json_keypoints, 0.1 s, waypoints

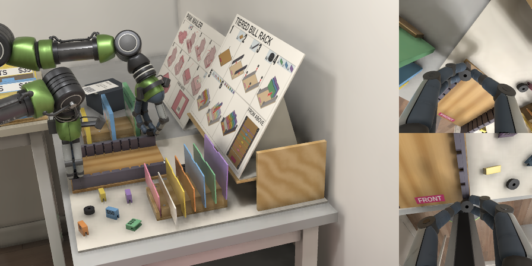R 391 -65 65, -1 -4 -100, -4 -100 4, 13, tips 0 -15 145, 12 15 146, -12 15 146. L 619 103 65, -2 5 -100, 55 -83 -5, 11, tips 0 17 144, 12 -7 146, -12 -15 146. Base. Camera 352 -1324 691, 25 88 -41, 95 -29 -5
{"right": {"points": [393.0, -60.5, 184.7, 391.9, -48.2, 64.2, 390.7, -81.4, 65.4], "thumb": [0.0, -15.3, 145.1], "index": [11.5, 14.6, 145.9], "middle": [-11.5, 15.5, 146.2]}, "left": {"points": [621.4, 97.4, 184.7, 627.6, 89.8, 64.1, 610.3, 115.9, 65.6], "thumb": [0.0, 17.1, 144.4], "index": [11.5, -7.2, 145.7], "middle": [-11.5, -15.4, 145.9]}, "base": [0.0, 0.0, 0.000]}

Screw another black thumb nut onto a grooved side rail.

{"right": {"points": [394.9, -61.5, 184.8, 396.3, -55.9, 64.6, 389.4, -74.6, 65.3], "thumb": [0.0, -1.9, 140.0], "index": [11.5, 4.4, 141.6], "middle": [-11.5, 1.9, 140.6]}, "left": {"points": [620.1, 96.2, 182.7, 620.7, 91.5, 62.3, 615.4, 111.8, 63.3], "thumb": [0.0, 3.9, 139.4], "index": [11.5, -4.1, 144.7], "middle": [-11.5, 1.1, 139.2]}, "base": [0.1, 0.0, 0.000]}
